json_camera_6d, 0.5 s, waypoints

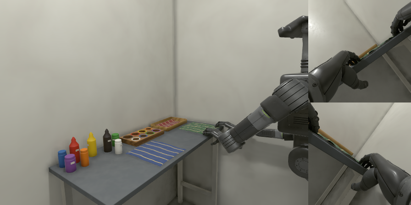R 523 229 1498, -57 54 62, -47 -83 29, 72, tips 15 4 125, 21 91 125, 4 91 125, -13 90 122, -27 91 109. L 395 256 1344, -45 52 72, 38 85 -37, 73, tips 15 -4 124, 21 -91 125, 4 -92 125, -13 -90 122, -28 -92 108. Base. Camera 448, -3 -99 -16
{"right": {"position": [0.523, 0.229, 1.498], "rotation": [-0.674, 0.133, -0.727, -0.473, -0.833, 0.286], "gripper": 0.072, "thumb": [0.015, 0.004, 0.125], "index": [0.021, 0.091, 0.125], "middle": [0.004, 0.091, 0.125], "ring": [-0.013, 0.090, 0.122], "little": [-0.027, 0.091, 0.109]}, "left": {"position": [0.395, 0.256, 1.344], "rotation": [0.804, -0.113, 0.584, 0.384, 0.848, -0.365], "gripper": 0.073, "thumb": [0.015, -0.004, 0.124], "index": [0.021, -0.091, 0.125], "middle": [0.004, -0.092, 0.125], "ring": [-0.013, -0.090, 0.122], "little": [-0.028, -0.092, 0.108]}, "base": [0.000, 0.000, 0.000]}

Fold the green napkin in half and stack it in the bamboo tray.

{"right": {"position": [0.530, 0.233, 1.488], "rotation": [-0.674, 0.133, -0.727, -0.477, -0.830, 0.290], "gripper": 0.056, "thumb": [0.015, 0.004, 0.125], "index": [0.022, 0.086, 0.126], "middle": [0.004, 0.085, 0.125], "ring": [-0.013, 0.090, 0.122], "little": [-0.027, 0.092, 0.108]}, "left": {"position": [0.403, 0.260, 1.333], "rotation": [0.804, -0.113, 0.584, 0.387, 0.845, -0.370], "gripper": 0.057, "thumb": [0.015, -0.004, 0.124], "index": [0.021, -0.084, 0.125], "middle": [0.004, -0.083, 0.124], "ring": [-0.013, -0.090, 0.122], "little": [-0.028, -0.092, 0.109]}, "base": [0.000, 0.000, 0.000]}
